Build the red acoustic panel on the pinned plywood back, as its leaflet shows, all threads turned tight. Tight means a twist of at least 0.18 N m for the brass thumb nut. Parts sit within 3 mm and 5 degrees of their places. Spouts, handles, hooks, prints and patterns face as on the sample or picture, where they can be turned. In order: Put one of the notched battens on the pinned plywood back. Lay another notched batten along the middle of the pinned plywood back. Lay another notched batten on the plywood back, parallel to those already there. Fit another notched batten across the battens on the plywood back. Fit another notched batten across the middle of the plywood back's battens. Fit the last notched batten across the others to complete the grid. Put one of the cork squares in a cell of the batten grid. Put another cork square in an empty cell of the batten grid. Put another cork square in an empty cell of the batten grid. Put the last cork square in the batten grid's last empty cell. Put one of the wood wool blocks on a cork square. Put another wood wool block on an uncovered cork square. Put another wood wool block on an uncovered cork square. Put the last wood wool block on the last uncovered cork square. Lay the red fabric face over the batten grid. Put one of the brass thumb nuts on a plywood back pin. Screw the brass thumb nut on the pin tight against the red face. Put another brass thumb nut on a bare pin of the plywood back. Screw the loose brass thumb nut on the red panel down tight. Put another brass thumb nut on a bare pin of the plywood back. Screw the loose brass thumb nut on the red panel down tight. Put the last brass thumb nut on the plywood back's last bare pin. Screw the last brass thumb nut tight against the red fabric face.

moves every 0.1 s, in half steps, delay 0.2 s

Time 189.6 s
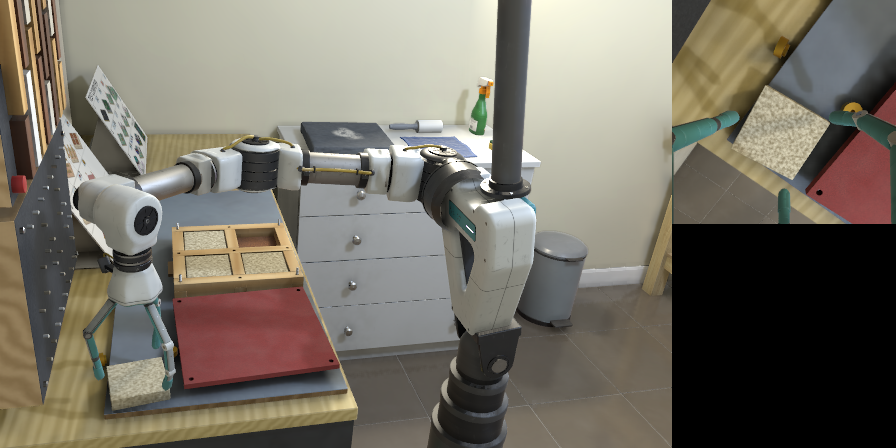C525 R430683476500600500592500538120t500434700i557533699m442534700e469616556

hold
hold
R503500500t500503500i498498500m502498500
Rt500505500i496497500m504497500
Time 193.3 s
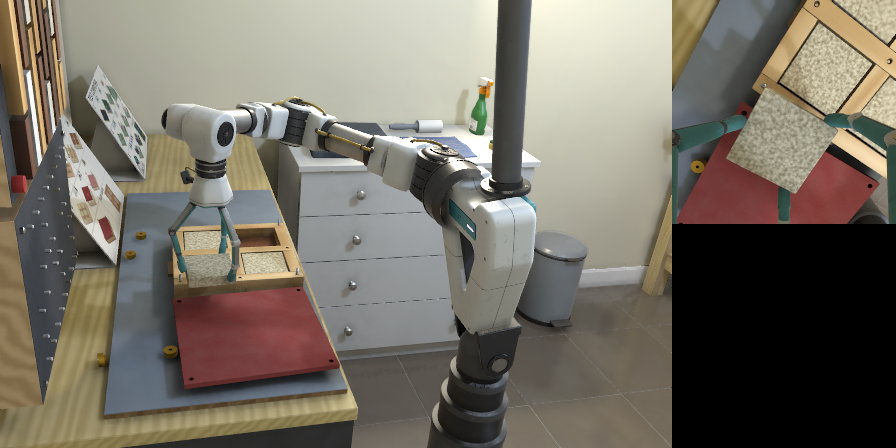C525 R450667549499600500595501531105t500444700i552530700m448530699e490612629

R543496642
R544496643502504499500
R543496642502504499500
R541496643502504499500i486497500
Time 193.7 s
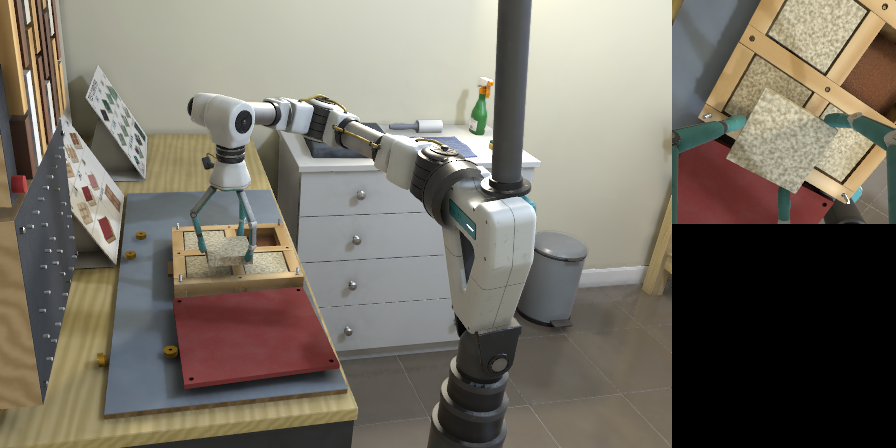C525 R456667571499600499596501529105t500444700i552530700m448530699e506614645

R541498640502504499500
R539504631502504499500m513497500
R535514617502504499500t500502500
R527528585
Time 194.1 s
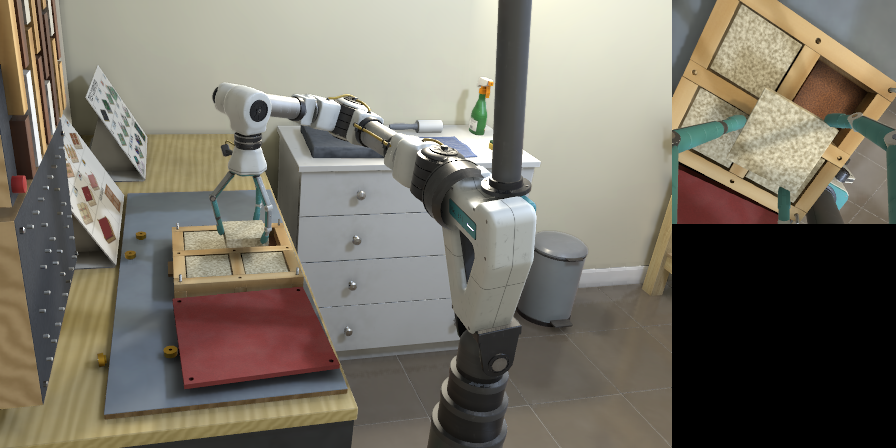C525 R462667593500600500596500527105t500444700i552531700m447530699e524616656

R518538553
R511532525
hold
hold
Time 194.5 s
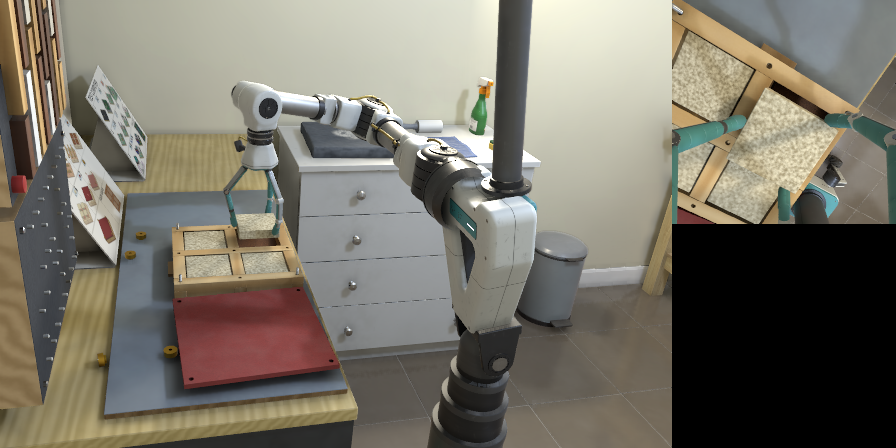C525 R466672606500600500597500525105t500444700i552531700m447531699e535617660

hold
hold
R500506497
R497514497
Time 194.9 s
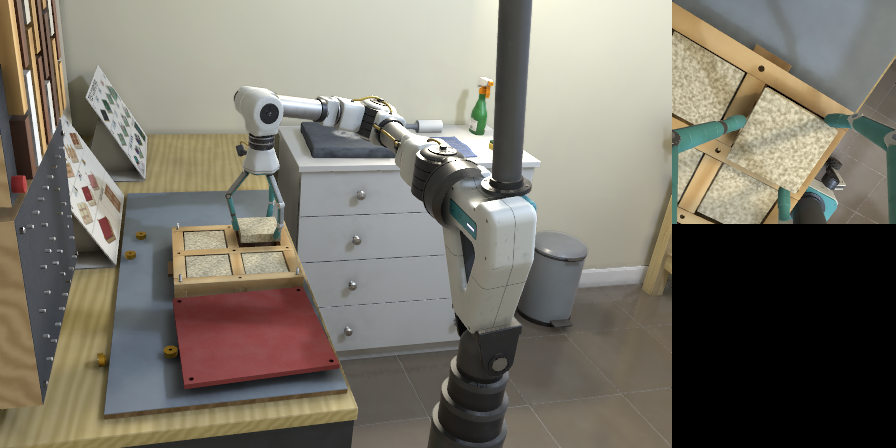C525 R466673607500600500597500525105t500444700i551531700m447531699e535617660

R497522497
R499522498
R502516499
hold
